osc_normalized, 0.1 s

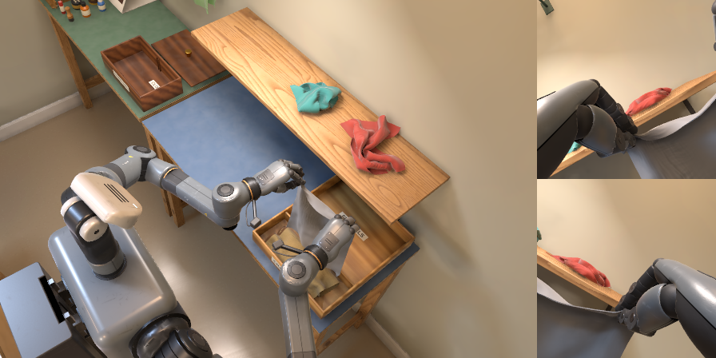R 598 -134 1206, 75 19 -64, 64 3 77, 0, tips 15 40 123, 24 49 124, 6 49 126, -13 47 121. L 583 39 1203, 76 -12 -64, -65 -4 -76, 0, tips 13 -37 124, 24 -50 125, 6 -51 125, -13 -47 121. Base. Camera 52 -475 2259, 36 44 -82, 82 -57 5

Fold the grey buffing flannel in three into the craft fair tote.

[0.038, 0.002, -0.030, 0.001, -0.072, -0.006, 1.00, 0.000, 0.000, 0.000, 0.000, 0.000, 0.000, 0.000, 0.000, 0.000, 0.000, 0.000, 0.000, 0.040, 0.005, -0.031, 0.006, -0.071, 0.001, 1.00, 0.000, 0.000, 0.000, 0.000, 0.000, 0.000, 0.000, 0.000, 0.000, 0.000, 0.000, 0.000, 0.000, 0.000, 0.000]
